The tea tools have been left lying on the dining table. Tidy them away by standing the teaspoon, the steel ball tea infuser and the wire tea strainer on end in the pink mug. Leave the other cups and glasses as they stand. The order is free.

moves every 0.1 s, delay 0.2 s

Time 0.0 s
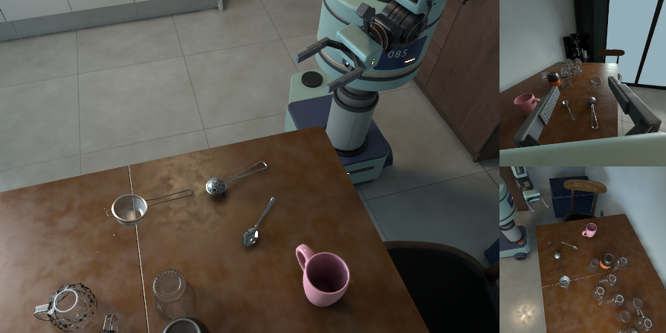C553 R525631401420507441440488579080e592535453

hold
R498502499
R494505498500500500460
R485514494501500498460
R476523490503500494460
R467535487505500489481
R460543485507501484500
R457550484509501481500
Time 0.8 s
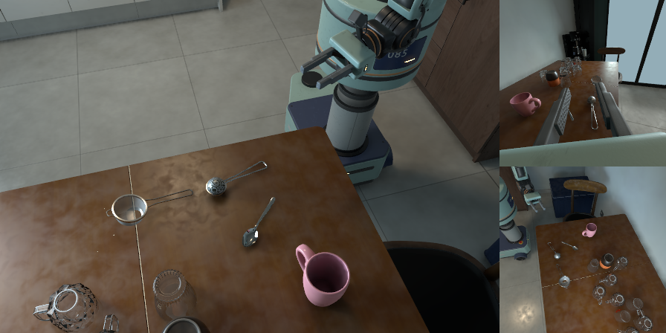C553 R519637398420511441440488579032e587539449

R457553483510502479500
R460555485510502478500
R463556486510502478500
R469554489511502478500
R475551491511502478500
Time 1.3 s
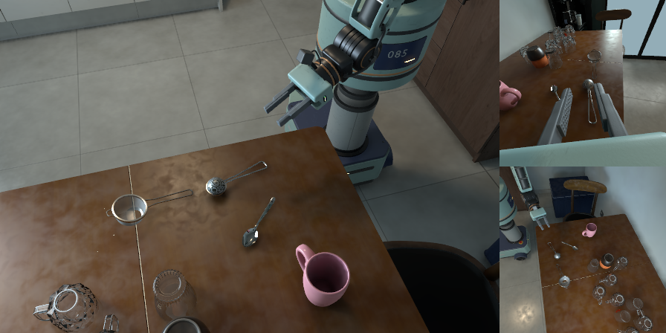C553 R501660391426542447440495580032e571547445

R484540494509502482500
R491529497507501486500
R497517499504501492500e484506503
R499507500502500496500e487501505
Re491500504
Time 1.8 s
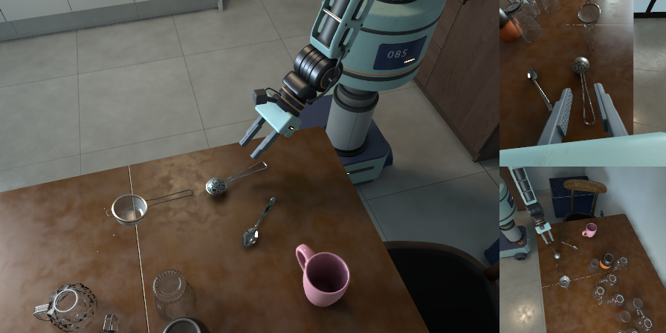C553 R492679387440567457441499581032e560554443

R500500500500500499500
hold
hold
hold
R500505500
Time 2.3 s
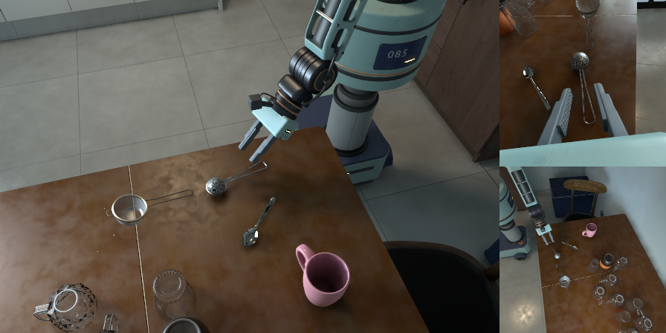C553 R492680387442569458442500581032e558554444

R499512499
R498524498
R496533497500499500500
R496535497
R496532496
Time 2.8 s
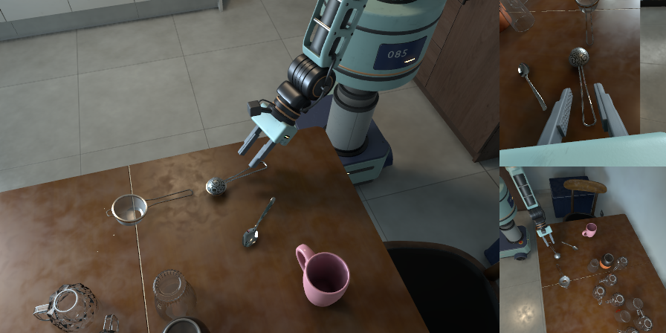C553 R491685386442570458442500581032e556557443

R498522497
R498513499
R499505500
R499503500500500500468
R500504500
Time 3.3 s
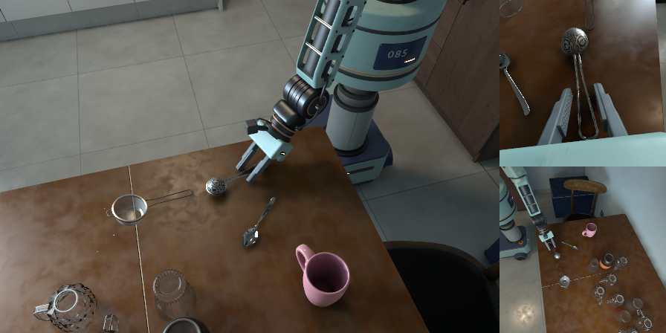C553 R490696385442569458441500581032e551568439

R500505500
hold
R500502500
hold
hold
